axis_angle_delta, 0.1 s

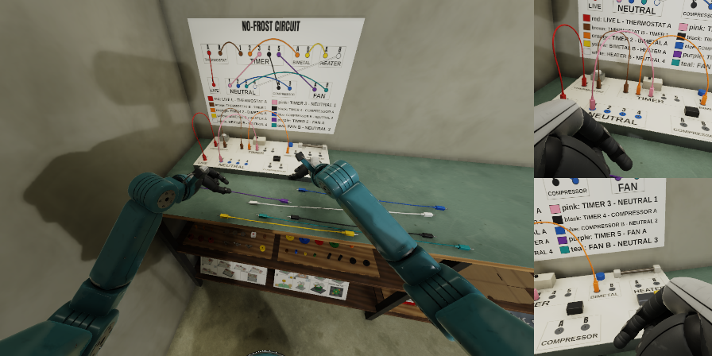R 619 -42 132, 35 61 -70, 87 -50 0, 13, tips 15 27 124, 16 67 125, 6 44 74. L 536 175 133, 31 -63 -71, -90 -44 0, 14, tips 15 -27 124, 16 -67 126, 6 -44 75. Base. Camera 146 8 525, 74 7 -66, 10 -100 0

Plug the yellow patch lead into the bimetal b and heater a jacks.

right position: 0.1 0.0 0.0; rotation: -0.80 0.49 -0.35 0.1; gripper: 1.3; thumb: 0.0 0.0 0.0; index: 0.0 0.0 0.0; middle: 0.0 0.0 0.0
left position: 0.0 0.0 0.0; gripper: 1.3; thumb: 0.0 0.1 0.0; index: 0.0 0.0 0.0; middle: 0.0 0.0 0.0
base: -4.5 -0.3 -2.4
